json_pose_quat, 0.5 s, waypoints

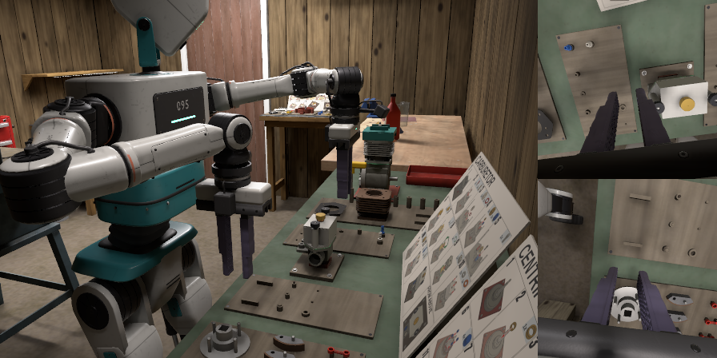R 385 -215 95, 0 0 -100, 100 3 0, 29. L 505 120 156, 0 0 -100, 2 -100 0, 26. Base. Camera 732 -864 480, -38 88 -28, 92 39 -3
{"right": {"position": [0.385, -0.215, 0.095], "rotation": [0.001, 0.697, 0.717, 0.001], "gripper": 0.029}, "left": {"position": [0.505, 0.120, 0.156], "rotation": [0.000, 1.000, 0.011, 0.001], "gripper": 0.026}, "base": [0.000, 0.000, 0.000]}

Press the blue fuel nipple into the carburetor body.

{"right": {"position": [0.385, -0.215, 0.096]}, "left": {"position": [0.547, 0.181, 0.156], "rotation": [0.000, 0.906, 0.423, 0.000], "gripper": 0.023}}
